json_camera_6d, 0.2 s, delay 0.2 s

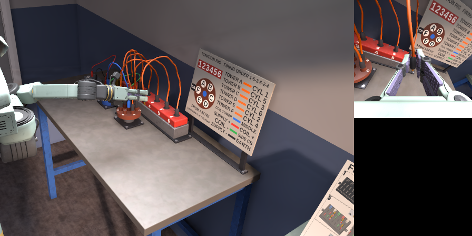R -145 -93 1519, 79 3 61, 61 4 -79, 14. Base. Camera 909, 7 -87 -50
{"arm": {"position": [-0.145, -0.093, 1.519], "rotation": [0.052, -0.999, -0.016, 0.608, 0.044, -0.793], "gripper": 0.014}, "base": [0.000, 0.000, 0.000]}

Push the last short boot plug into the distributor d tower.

{"arm": {"position": [-0.161, -0.081, 1.529], "rotation": [0.077, -0.964, -0.254, 0.853, 0.196, -0.484], "gripper": 0.000}, "base": [0.000, 0.000, 0.000]}
